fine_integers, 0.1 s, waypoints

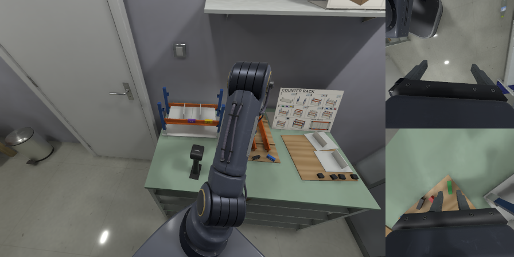R 192 -559 83, -2 21 -98, 100 8 0, 33. L 90 440 253, 0 0 -100, -34 94 0, 110. Base. Head -45 48. Camera 26 -57 742, 47 -47 -75, -71 -71 0
19238,-55943,8299,-20166,-21852,-2129,3277,8982,44022,25281,-5388,30909,-44,11000,0,0,0,-7866,8422

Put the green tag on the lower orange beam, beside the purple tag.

19142,-55944,6969,-20056,-22046,-2172,3277,9012,44053,25262,-5388,30909,-42,11000,-27,-16,2,-7844,8423
